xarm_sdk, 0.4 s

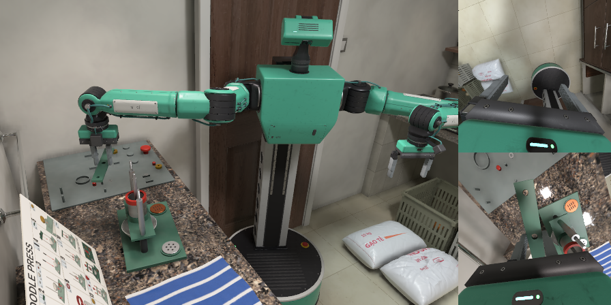R 427 -714 231, -2 -1 -100, -4 100 -1, 32. L 448 317 188, 0 0 -100, 0 -100 0, 110. Base. Camera 1448 -392 814, -88 7 -47, 7 100 3
right.set_servo_cartesian([427.1, -714.1, 230.9, -179.7, -1.1, -177.7])
right.set_gripper_position(245)
left.set_servo_cartesian([448.1, 316.9, 188.2, -180.0, 0.2, 0.1])
left.set_gripper_position(850)
base.move(0.0, 0.0, 0.0)

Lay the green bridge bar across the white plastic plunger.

right.set_servo_cartesian([508.2, -661.2, 266.7, -180.1, -1.1, -170.2])
right.set_gripper_position(0)
left.set_servo_cartesian([448.2, 317.1, 188.1, -180.0, 0.1, 0.1])
